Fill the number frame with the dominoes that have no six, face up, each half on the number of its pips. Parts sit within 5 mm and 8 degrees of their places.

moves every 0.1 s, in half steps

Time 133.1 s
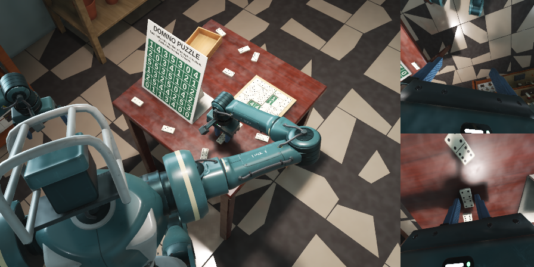C560 R515786414500600501421500562034e566709363 L379731391500600501405500468110e324707351

R500508500
hold
hold
R500500500
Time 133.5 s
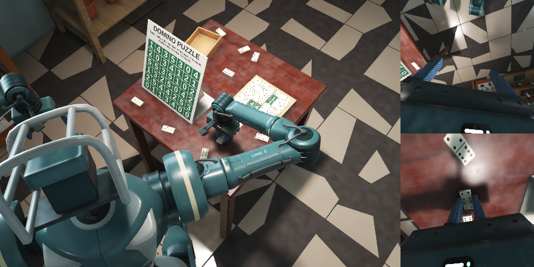C560 R515786414500600501421499562023e565709363 L379731391500600501405500468110e324707351

R500488500
R503474503500504500490
R518468520500526500500
R536470539500554500500
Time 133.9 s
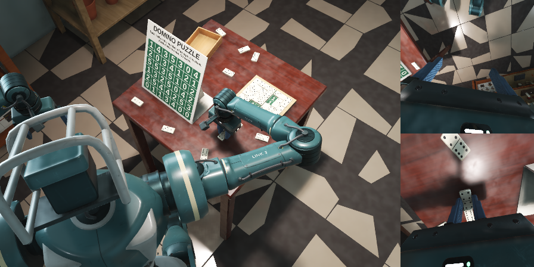C560 R517781417500600501430499571023e566708362 L379731391500600501405500468110e324707351

R554474559500582500500
R566476572500598500500
R571482577500606500500
R573490578500608500500
